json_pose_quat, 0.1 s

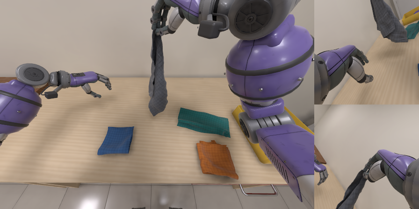R 527 -2 1214, 54 46 -71, 54 46 71, 0, tips 16 43 122, 21 58 124, 4 57 125, -12 55 122. L 558 260 956, 23 -26 -94, -63 70 -34, 45, tips 15 -17 124, 21 -77 125, 4 -77 125, -13 -78 122. Base. Head 0 48. Camera 172 0 1291, 67 0 -74, 0 -100 0
{"right": {"position": [0.527, -0.002, 1.214], "rotation": [0.160, 0.388, 0.838, 0.348], "gripper": 0.000, "thumb": [0.016, 0.043, 0.122], "index": [0.021, 0.058, 0.124], "middle": [0.004, 0.057, 0.125], "ring": [-0.012, 0.055, 0.122]}, "left": {"position": [0.558, 0.260, 0.956], "rotation": [0.061, -0.354, 0.919, -0.163], "gripper": 0.045, "thumb": [0.015, -0.017, 0.124], "index": [0.021, -0.077, 0.125], "middle": [0.004, -0.077, 0.125], "ring": [-0.013, -0.078, 0.122]}, "base": [0.000, 0.000, 0.000], "head": [0.002, 0.837]}

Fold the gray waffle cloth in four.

{"right": {"position": [0.527, -0.001, 1.213], "rotation": [0.160, 0.387, 0.839, 0.348], "thumb": [0.016, 0.045, 0.121], "index": [0.021, 0.056, 0.123], "middle": [0.004, 0.057, 0.124]}, "left": {"position": [0.558, 0.260, 0.957], "thumb": [0.015, -0.018, 0.124], "middle": [0.004, -0.078, 0.125]}}
